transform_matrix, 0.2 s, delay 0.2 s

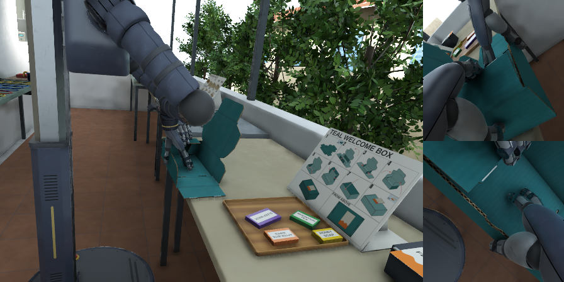R 262 -51 834, -46 -5 -88, 88 9 -47, 80, tips 12 58 121, 23 143 98, 6 163 88, -19 146 97, -40 123 85. L 346 91 857, 6 -29 -95, -1 96 -29, 83, tips 10 -25 123, 13 -124 113, 0 -123 122, -15 -124 114, -32 -112 97. Base. Camera 36 -1048 1234, 37 89 -28, 93 -35 11
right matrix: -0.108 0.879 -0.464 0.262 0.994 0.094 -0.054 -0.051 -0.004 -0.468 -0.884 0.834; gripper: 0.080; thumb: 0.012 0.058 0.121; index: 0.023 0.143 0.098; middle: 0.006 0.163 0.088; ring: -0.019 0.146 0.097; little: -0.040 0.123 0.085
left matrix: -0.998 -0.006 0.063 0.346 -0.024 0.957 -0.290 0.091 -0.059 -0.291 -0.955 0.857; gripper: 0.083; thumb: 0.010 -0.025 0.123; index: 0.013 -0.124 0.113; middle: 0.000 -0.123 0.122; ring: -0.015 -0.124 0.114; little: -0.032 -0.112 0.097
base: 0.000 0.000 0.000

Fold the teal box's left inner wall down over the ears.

right matrix: -0.130 0.839 -0.529 0.261 0.991 0.112 -0.067 -0.050 0.003 -0.533 -0.846 0.828; gripper: 0.065; thumb: 0.013 0.065 0.118; index: 0.027 0.141 0.100; middle: 0.010 0.156 0.098; ring: -0.017 0.144 0.100
left matrix: -0.995 -0.033 0.097 0.346 -0.073 0.892 -0.445 0.093 -0.072 -0.450 -0.890 0.853; gripper: 0.069; thumb: 0.006 -0.041 0.119; index: 0.012 -0.120 0.114; middle: 0.001 -0.116 0.124; ring: -0.014 -0.120 0.116
